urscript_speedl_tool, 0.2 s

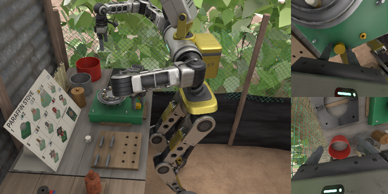R -245 711 1458, 0 100 0, -7 0 -100, 110. L -36 885 1098, 0 100 0, 71 0 70, 46. Base. Camera 947, 0 60 80, 100 0 0

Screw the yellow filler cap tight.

speedl(in_tool([0.000, 0.000, 0.000, 0.00, 0.00, 0.00]), a=5) # right
rq_move(0) # right
speedl(in_tool([0.001, -0.002, 0.002, -0.01, 0.01, -1.95]), a=5) # left
rq_move(149) # left
set_base([0.000, 0.000, 0.00])
